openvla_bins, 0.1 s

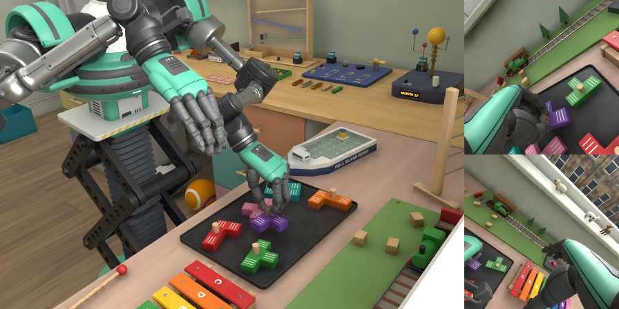R -61 -33 735, 8 89 46, 75 25 -62, 96, tips 15 -12 123, 21 106 124, 4 106 125, -13 107 122, -28 104 102. L 76 110 931, 9 88 46, -82 -20 54, 6, tips 16 -37 124, 23 -59 125, 6 -56 125, -10 -40 62, -21 -40 56. Base. Camera 591, -8 -89 -46

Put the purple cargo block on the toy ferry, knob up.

128 128 128 128 128 128 255 128 128 128 128 128 128 128 128 128 128 128 128 128 128 128 130 118 126 128 135 131 0 128 128 128 128 128 128 128 128 128 128 128 127 128 128 127 128 128 128
